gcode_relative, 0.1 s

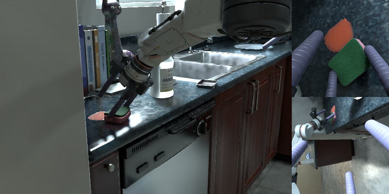R 497 -49 230, 51 70 -50, 58 -71 -41, 116. L 770 374 44, 61 12 -79, -22 -92 -31, 85. Camera 115 1074 349, 58 -77 -28, -80 -60 -2

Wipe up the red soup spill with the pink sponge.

T2 G91 G1 X13.4 Y4.5 Z-1.2 A0.0 B0.0 C0.0 S85.0
